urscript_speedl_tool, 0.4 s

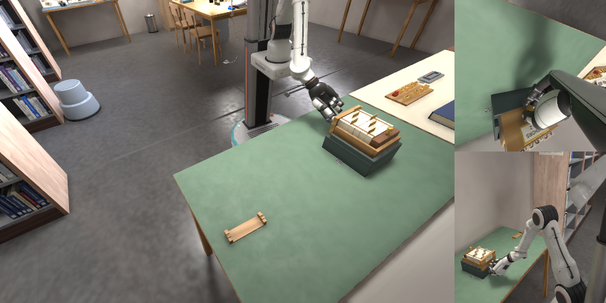R 450 605 777, 33 23 -91, 56 73 39, 10, tips 22 48 176, 33 76 177, 9 82 176, -14 61 79, -31 59 72. Base. Camera 1492, -4 70 71, 100 6 0

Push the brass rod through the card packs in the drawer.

speedl(in_tool([-0.002, 0.001, 0.006, 0.00, 0.00, 0.00]), a=5)
rq_move(228)
set_thumb([0.006, -0.060, 0.020])
set_index([0.004, 0.024, 0.007])
set_middle([0.001, 0.037, 0.016])
set_ring([0.000, 0.000, 0.000])
set_little([0.000, 0.000, 0.000])
set_base([0.000, 0.000, 0.000])
